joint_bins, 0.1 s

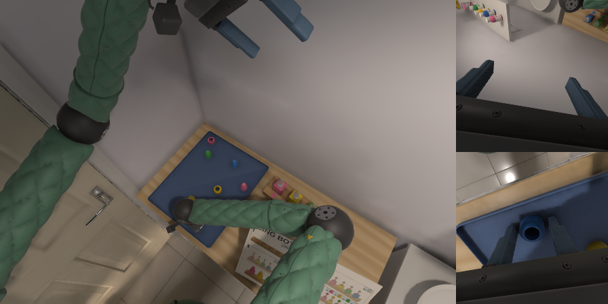R joints 74 29 -117 112 -118 65 -59, 564 -37 21, 0 0 -100, 48 88 0, 48. L joints 91 -6 -35 86 -95 97 -115, 659 -281 913, 0 -75 -67, 42 61 -68, 110. Torso joints 922. Base. Camera 335 -315 1169, 46 17 -87, 25 -97 -6

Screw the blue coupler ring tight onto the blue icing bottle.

128 128 128 128 128 128 128 112 128 128 128 128 128 128 128 255 128 128 128 128
